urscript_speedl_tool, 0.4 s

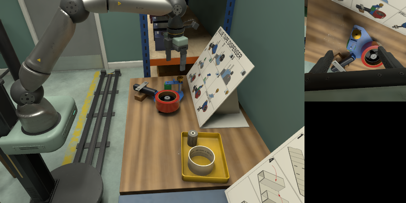R 80 410 838, 1 100 0, 46 0 -89, 100. Base. Camera 589, -3 59 81, 100 5 0

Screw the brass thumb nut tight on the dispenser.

speedl(in_tool([-0.072, -0.022, -0.077, 0.01, -0.01, 0.00]), a=5)
rq_move(0)
set_base([0.000, 0.000, 0.000])
